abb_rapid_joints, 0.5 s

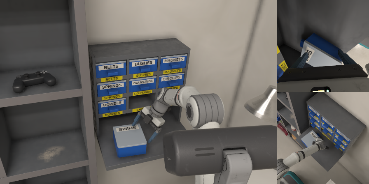R joints 7 22 99 31 58 -144, 605 32 76, 13 43 -89, -84 -43 -32, 104. Torso joints 367. Base. Camera -283 381 868, 81 -29 -51, -32 -95 3
MoveAbsJ [7.1,22.0,99.2,31.4,58.4,-143.7], vmax, fine, tool0;
g_MoveTo 104.2;
Set_torso [367.5];
Set_base [0.0,0.0,0.0];

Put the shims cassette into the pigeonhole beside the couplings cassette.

MoveAbsJ [6.6,22.6,99.8,31.9,57.0,-143.9], vmax, fine, tool0;
Set_base [0.1,0.0,0.0];
